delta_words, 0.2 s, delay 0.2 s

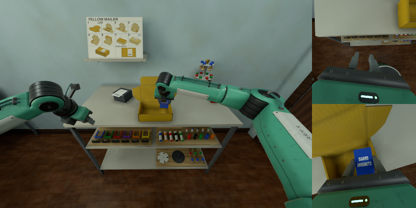R 57 379 563, 8 87 48, 99 0 -16, 54. L -319 349 354, 1 90 43, 98 8 -19, 32. Base. Head 0 35. Camera 1300, 0 58 82, 100 0 0

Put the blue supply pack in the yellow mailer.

R left 98 down 1 near 11 ccw 10 close 3 L right 0 B500500500 E499500
